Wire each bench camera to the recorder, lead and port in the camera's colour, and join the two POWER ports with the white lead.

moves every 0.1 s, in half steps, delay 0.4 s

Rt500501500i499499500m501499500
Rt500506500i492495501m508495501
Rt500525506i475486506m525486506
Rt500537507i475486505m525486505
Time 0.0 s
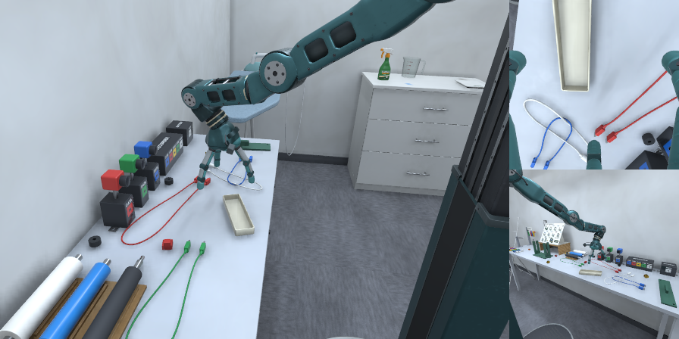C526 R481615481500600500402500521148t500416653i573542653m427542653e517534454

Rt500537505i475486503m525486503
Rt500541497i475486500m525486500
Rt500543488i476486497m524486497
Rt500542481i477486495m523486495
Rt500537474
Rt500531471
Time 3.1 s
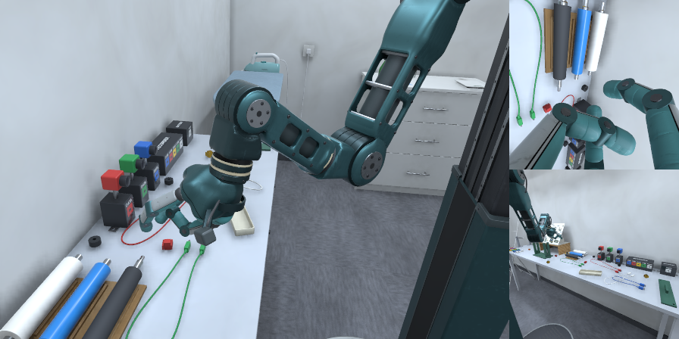C526 R471579363425565510445429544031t500530606i518510653m482510653e552563399

R673494432477496474500
R657500447484496475500
R627504463490496478500
R585506477495496482500
R541504491
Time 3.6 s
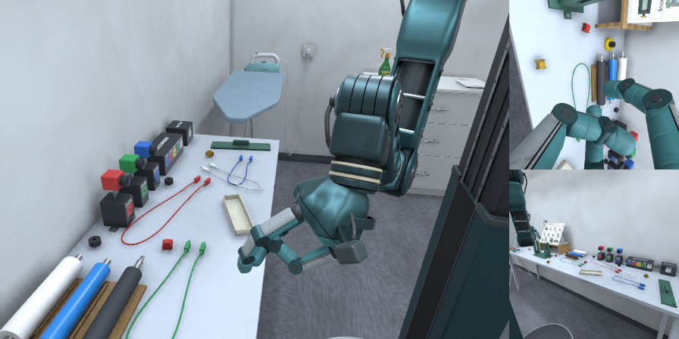C526 R512574337432573490437450559031t500530606i518510653m482510653e566565397

hold
hold
hold
hold
hold
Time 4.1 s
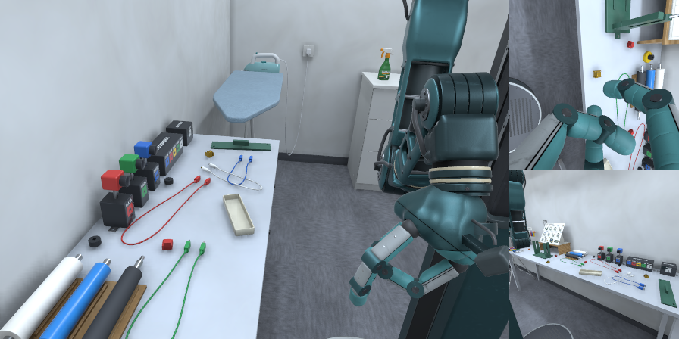C526 R537575330443581483429463560031t500530606i518510653m482510653e571566397

R500508500e500508500
R500524500e500522500
R500540500e501538501
R500552500e502546504
R500556500e502548507
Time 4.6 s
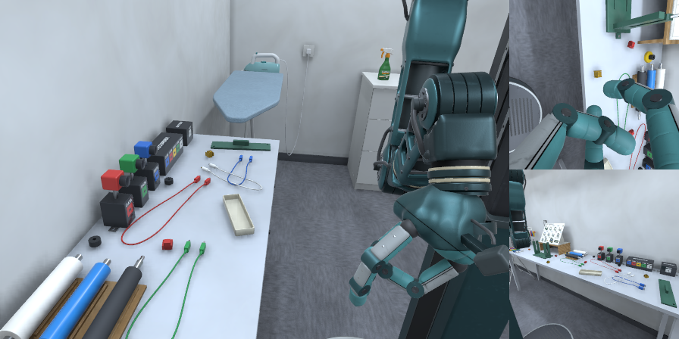C526 R537575330444581483429463560031t500530606i518510653m482510653e571566397

R500550500e502546504
R500542500e500544500
R500542500e499544499
R500540500e498544496
R500530500e498540490
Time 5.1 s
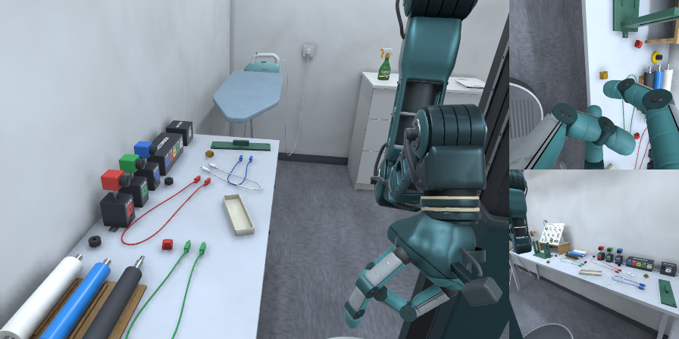C526 R537586330444581484429463560031t500530606i518510653m482510653e571577398

hold
hold
hold
hold
hold
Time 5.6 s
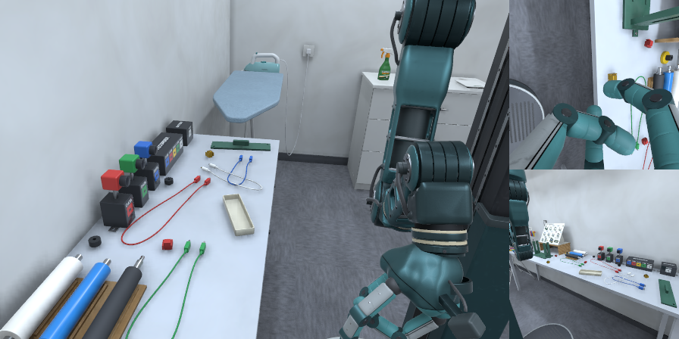C526 R537596330444581483429463560031t500530606i518510653m482510653e571587397

B501500500
B509500500
B519500500
B523500500
B516500500
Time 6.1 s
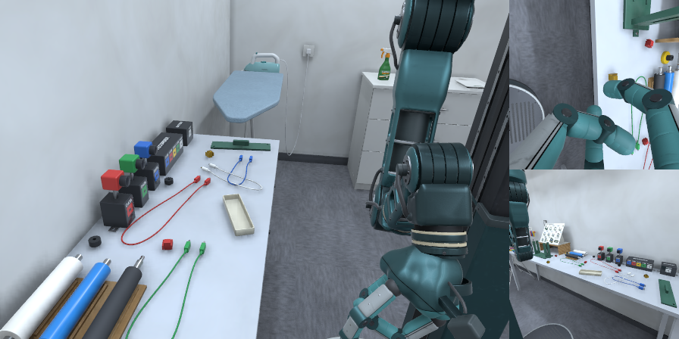C526 R537595330444581483429463560031t500530606i518510653m482510653e571586397

B507500497
B503500491
B504500483
B507500475
B511500468
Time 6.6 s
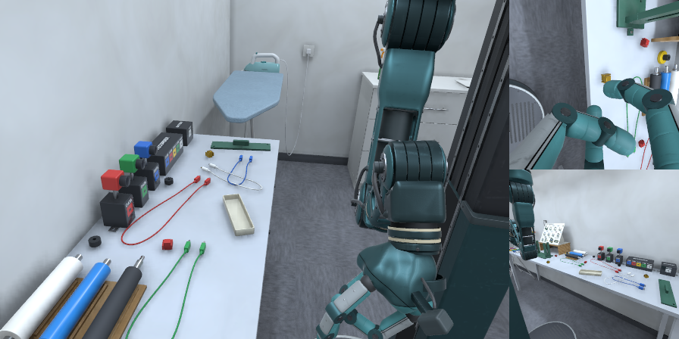C526 R528596332444581483429464560031t500530606i518510653m482510653e563586399

R489502503 B514499460
B517499453
B518499447
B520499442
B522499436
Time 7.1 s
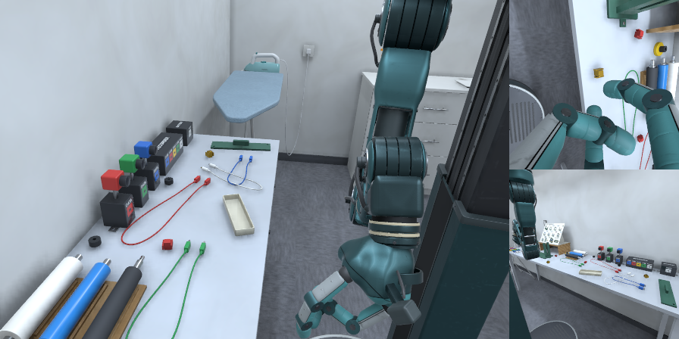C526 R519595337442581488434463565031t500530606i518510653m482510653e557586402

R497500503 B524498431
B526498426
R497500503 B528498421
B529498419
B529498415
